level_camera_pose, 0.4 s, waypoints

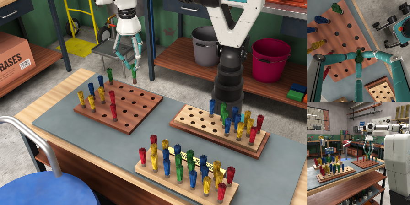R -115 655 1020, 0 100 0, 100 0 -4, 14, tips 0 -12 198, 12 7 199, -12 7 199. Base. Camera 1659, -4 63 77, 100 6 0
R471664505500600500600500496014t500500500i500500500m500500500 B500500500

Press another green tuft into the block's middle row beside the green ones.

R506664479501600500600499496013t500519493i475485488m526484488
